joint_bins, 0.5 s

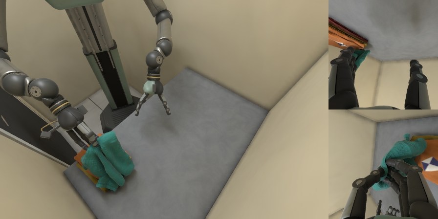R joints 30 29 -37 93 -34 -42 -139, 696 -101 265, 69 33 -64, -45 -50 -74, 0, tips 0 -5 144, 23 15 144, 0 12 151, -23 1 144. L joints 8 29 -22 102 -36 -44 -34, 588 154 171, 60 -30 -74, 32 94 -12, 126, tips 0 76 145, 23 -74 147, 0 -74 147, -23 -74 147. Torso joints 939. Base. Camera 997 56 785, -53 20 -82, 38 93 -2

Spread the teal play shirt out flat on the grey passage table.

143 119 134 133 102 107 147 0 128 128 128 128 128 128 128 128 128 128 128 128 128 128 128 128 128 128 128 255 128 128 128 128 128 128 128 128 128 128 128 128 128 128 128 128
